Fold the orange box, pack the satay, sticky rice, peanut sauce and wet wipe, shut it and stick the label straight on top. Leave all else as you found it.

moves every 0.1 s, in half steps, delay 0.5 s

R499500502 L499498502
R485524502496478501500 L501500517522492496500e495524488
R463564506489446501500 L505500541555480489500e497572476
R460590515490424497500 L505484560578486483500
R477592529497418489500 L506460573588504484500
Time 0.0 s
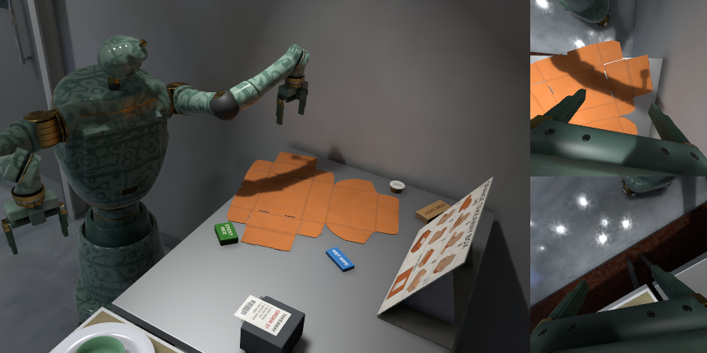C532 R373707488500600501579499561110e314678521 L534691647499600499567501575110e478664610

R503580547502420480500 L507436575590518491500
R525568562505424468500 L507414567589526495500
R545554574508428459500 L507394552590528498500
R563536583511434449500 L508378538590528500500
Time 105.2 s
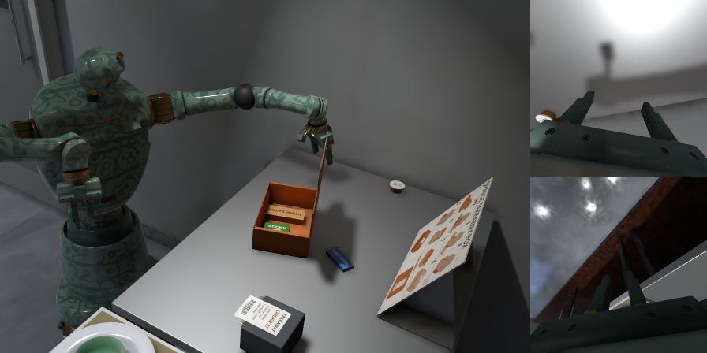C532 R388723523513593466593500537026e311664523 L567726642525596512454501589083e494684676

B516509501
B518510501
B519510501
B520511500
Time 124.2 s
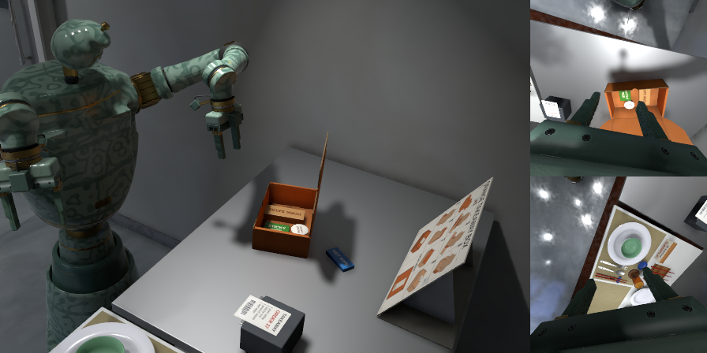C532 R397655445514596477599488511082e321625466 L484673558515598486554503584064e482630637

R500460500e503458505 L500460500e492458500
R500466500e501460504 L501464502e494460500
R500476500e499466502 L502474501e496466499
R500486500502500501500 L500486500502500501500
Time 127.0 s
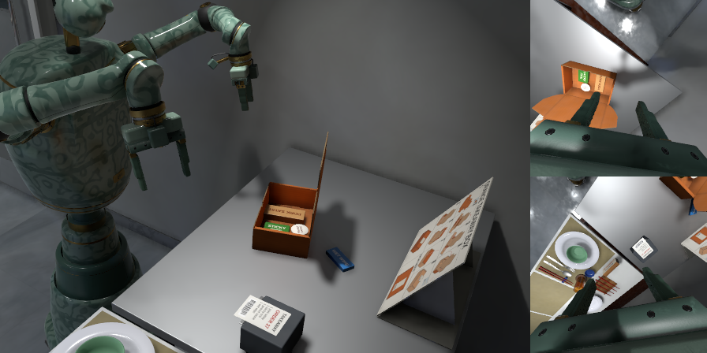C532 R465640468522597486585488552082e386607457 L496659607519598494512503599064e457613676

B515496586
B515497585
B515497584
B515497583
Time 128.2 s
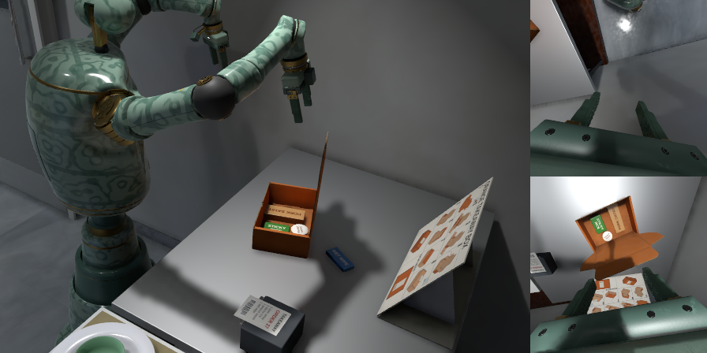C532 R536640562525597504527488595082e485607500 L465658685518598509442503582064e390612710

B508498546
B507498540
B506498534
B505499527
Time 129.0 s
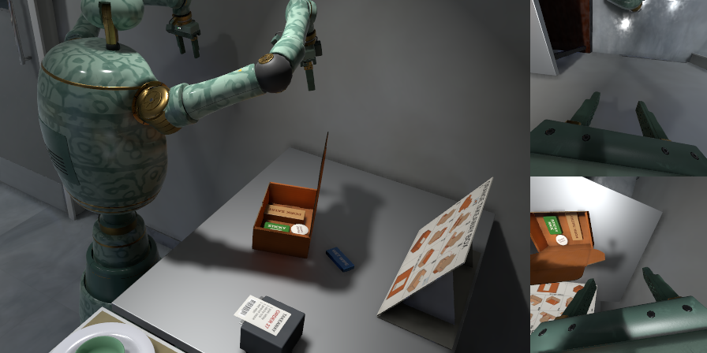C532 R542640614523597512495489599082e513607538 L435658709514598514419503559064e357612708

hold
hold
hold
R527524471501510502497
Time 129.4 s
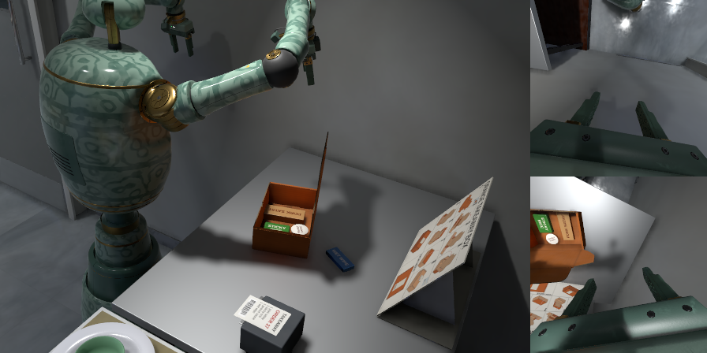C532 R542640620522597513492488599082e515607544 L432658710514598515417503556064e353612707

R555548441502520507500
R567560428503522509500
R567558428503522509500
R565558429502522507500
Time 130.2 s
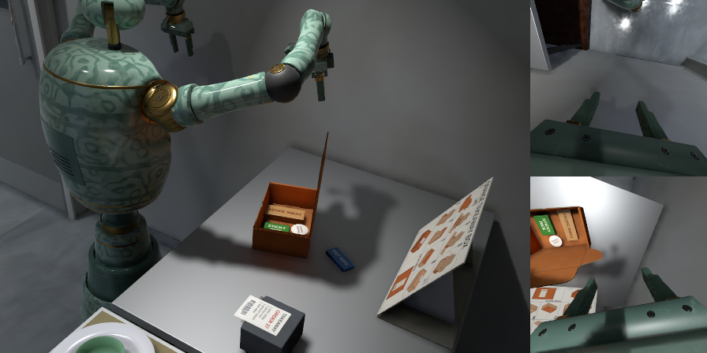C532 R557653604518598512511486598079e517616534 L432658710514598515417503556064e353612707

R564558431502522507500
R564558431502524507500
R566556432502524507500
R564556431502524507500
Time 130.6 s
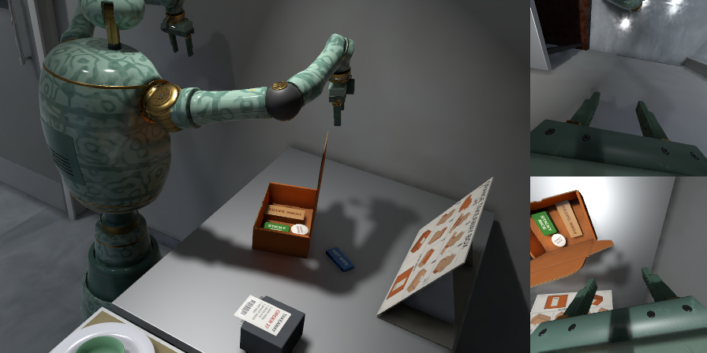C532 R571666589514598511528485595079e518624528 L432658710514598515417503556064e353612707

R560558430502524507500
R549562425503526509500
R535566423503528509500
R511568422503530509500
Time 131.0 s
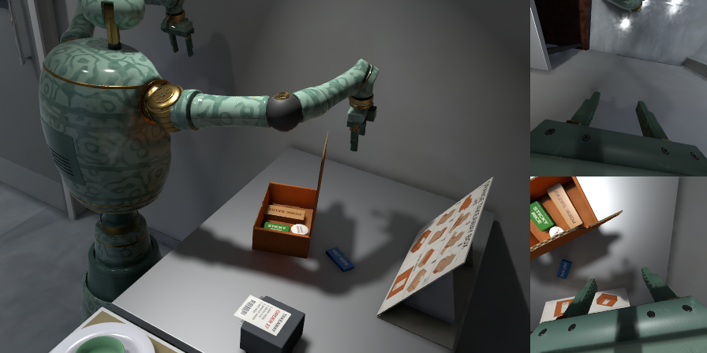C532 R584677576510599511543486589079e519630528 L432658710514598515417503556064e353612707

R487568423503530509500
R465568421503532509500e481516430
R449564424503532509500
R440564428505532512500
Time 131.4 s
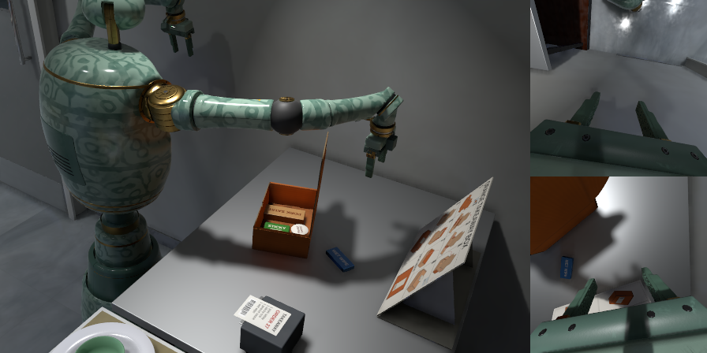C532 R594691560505599512560488579079e522636534 L432658710514598515417503556064e353612707

R439562432505530512500
R438562429503530511500
R437562431503530509500
R440566436505530510500
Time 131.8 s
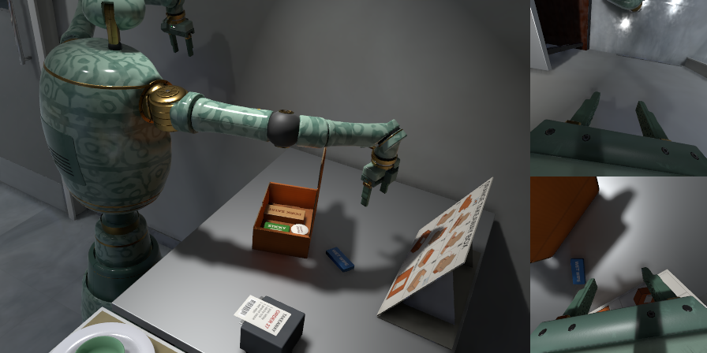C532 R587707542500599514580491560079e518640522 L432658710514598515417503556064e353613707

R448566445503526509500
R468542466502516507500
R489514488
hold
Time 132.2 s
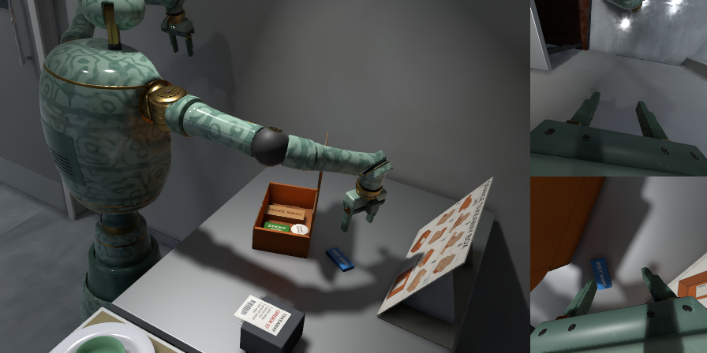C532 R575720529496598517590496542079e509644506 L432658710514598515417503556064e353613707

hold
hold
R500498500
hold
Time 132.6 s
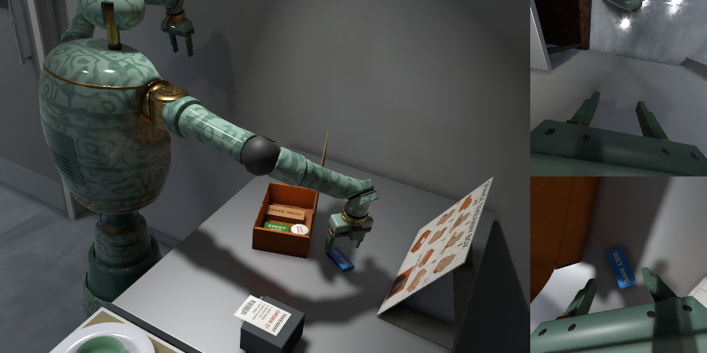C532 R568729521494598520595500530079e506645502 L432658710514598515417503556064e353613707

hold
R499498502
hold
R500498500
hold
R502510501
R505530506500502500500
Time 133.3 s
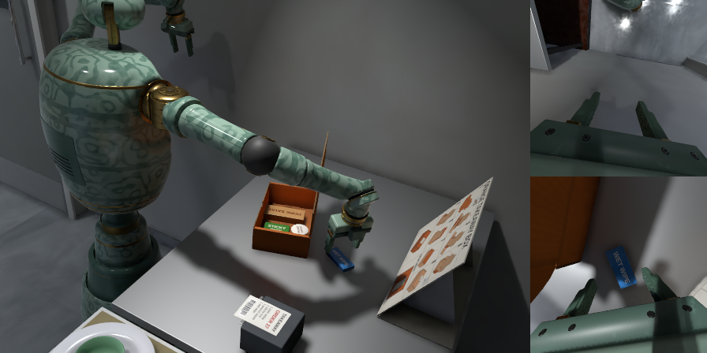C532 R568729521494598520595500531079e506645502 L432658710514598515417503556064e353613707

R506542508
R506540508
R503536505
R499530504
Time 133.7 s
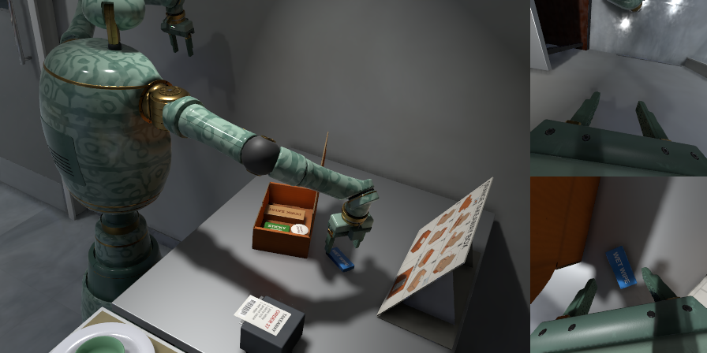C532 R568730522494598520595500531079e506645503 L432658710514598515417503556064e353613707

R499522502
R500510500
hold
hold
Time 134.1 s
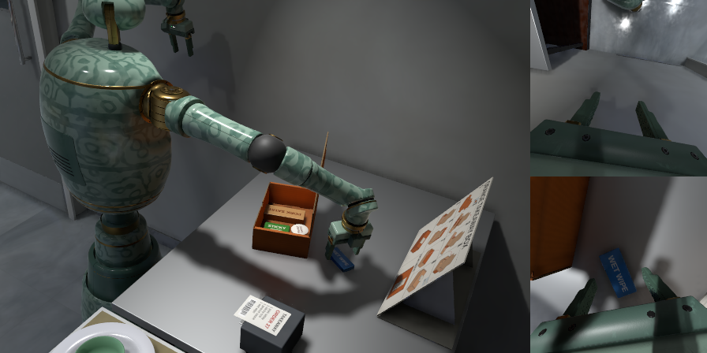C532 R569738523494598520595500530079e510647509 L432658710514598515417503556064e353613707

R498498499500502500496
hold
R500500500500500500496
hold
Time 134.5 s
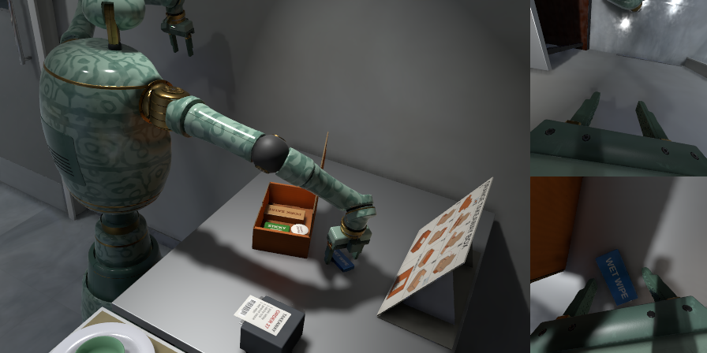C532 R569741524494598520595500530079e511649510 L432658710514598515417503556064e353613707

R500498500500500500496
hold
R498498499500500500496
R498500499
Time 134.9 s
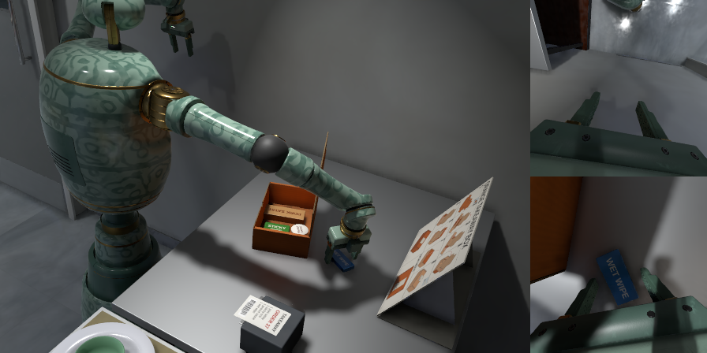C532 R569741524494598520596500529071e511649510 L432658710514598515417503556064e353613707

R500500500500500500496
hold
R500500500500500500496
hold
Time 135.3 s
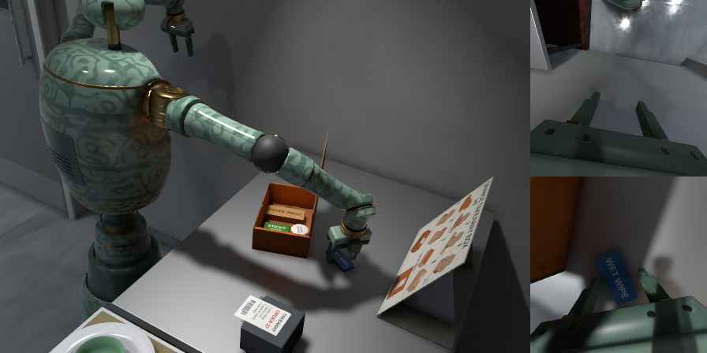C532 R569741524494598520596500529063e511649510 L432658710514598515417503556064e353613707

R498498499500500500496
hold
R500498500500500500496
hold
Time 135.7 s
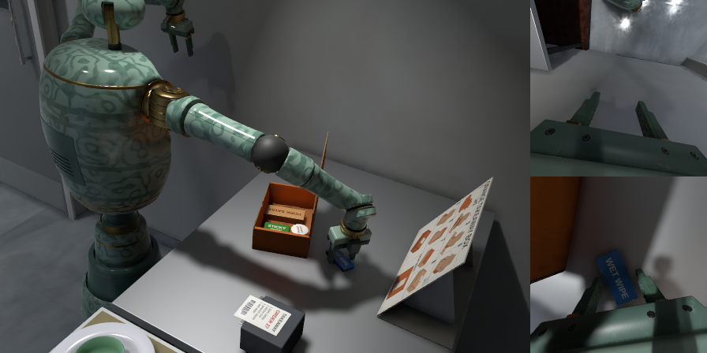C532 R569741524494598520596500529055e512649510 L432658710514598515417503556064e353613707

R500500500500500500496
hold
R498500499500500500496
hold
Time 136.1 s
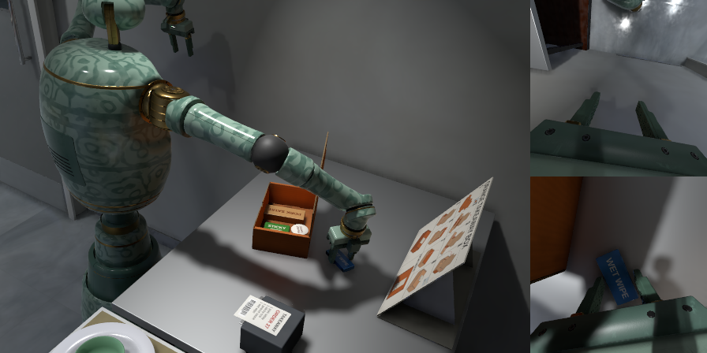C532 R569741524494598520596500529047e511649510 L432658710514598515417503556064e353613707

R500500500501500498496
hold
R500500500500500500496
hold
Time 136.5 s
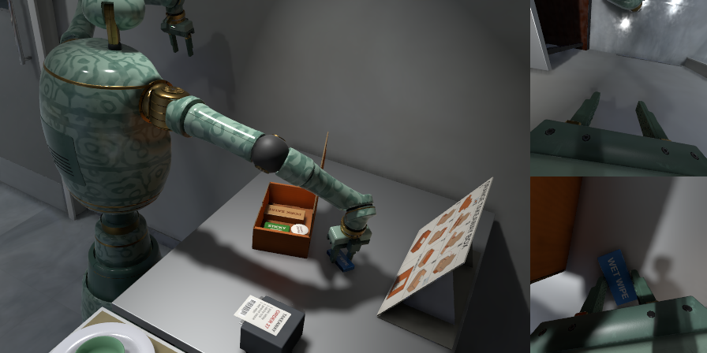C532 R569741524494598520596500529040e511649510 L432658710514598515417503556064e353613707

hold
R499466498500500500506
R498432491
R488426463500496500500
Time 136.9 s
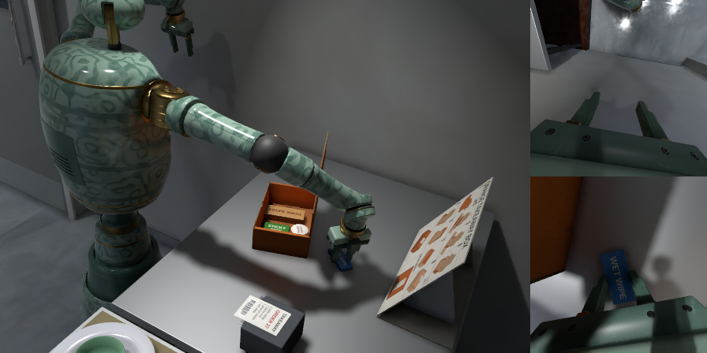C532 R569741524494598520596500529039e511649510 L432658710514598515417503556064e353613707

R475440430500490500500
R465454406500486500500
R460464396498484499500
R457466393498484499500
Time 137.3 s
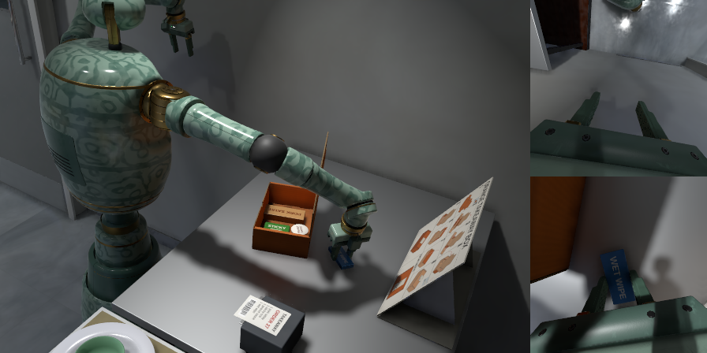C532 R569734523494598520596500529039e509646506 L432658710514598515417503556064e353613707

R450464402498482499500
R429460429498478499500
R411456463498476499500
R400456506498476499500
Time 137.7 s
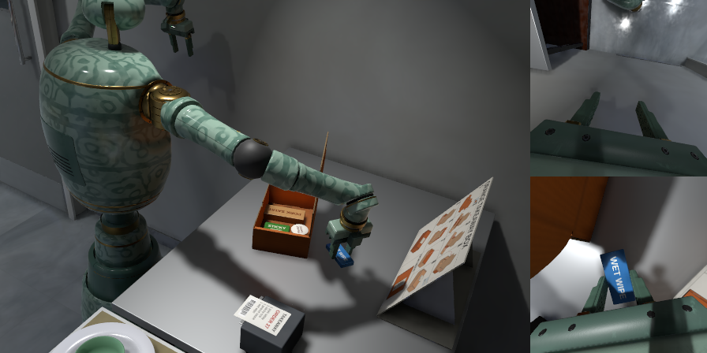C532 R562723502493598518592499540039e498644494 L432658710514598515417503556064e353613707

R401460539498478499500
R403464559500480500500e413474470
R409468567500480500500e427482478
R438482584500474500500e471486493
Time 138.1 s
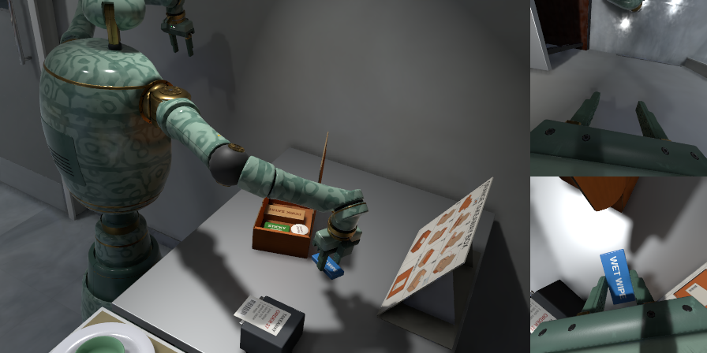C532 R546714489492599515584498554039e483642483 L432658710514598515417503556064e353613707

R469498604500468500500e515496505
R487510615500466500500e541504510
R493510615499466498500e556506516
R496508612499468498500e568508524
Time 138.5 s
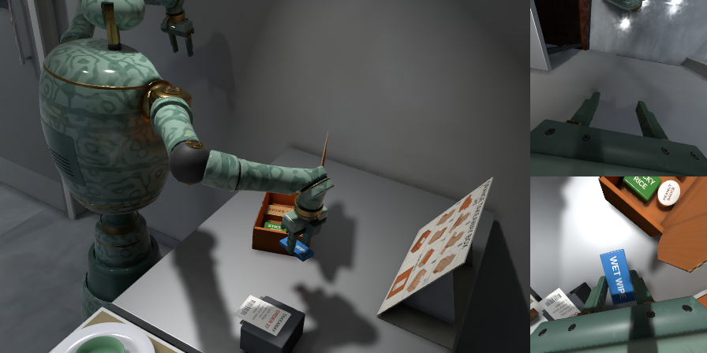C532 R528708500492599512576498565039e464636476 L432658710514598515417503556064e353613707

R501508611499470498500e574512530
R506510612499470498500
R513512612499470498500
R518510610501472498500
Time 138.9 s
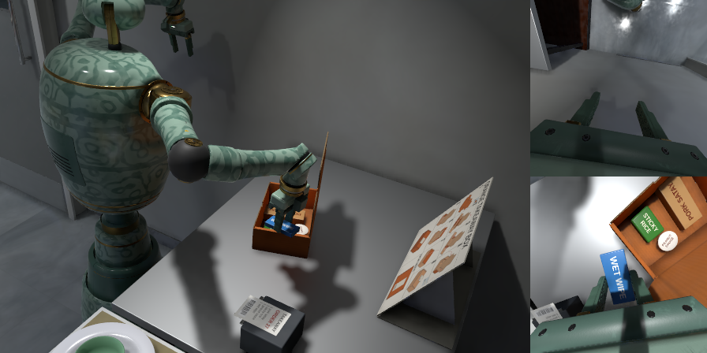C532 R524708522490599508558499581039e470636478 L432658710514598515417503556064e353612707

R521512606501474498500
R521514606499476498500
R521514598499478498500
R513510562501486498500
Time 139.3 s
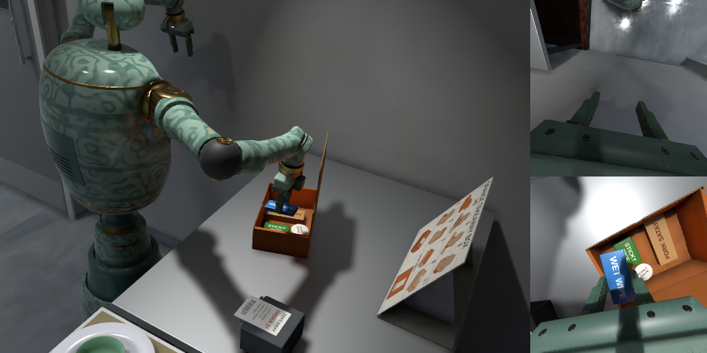C532 R525711549490599504536500593039e489638487 L432658710514598515417503556064e353613707

hold
hold
R499498496
R500504500
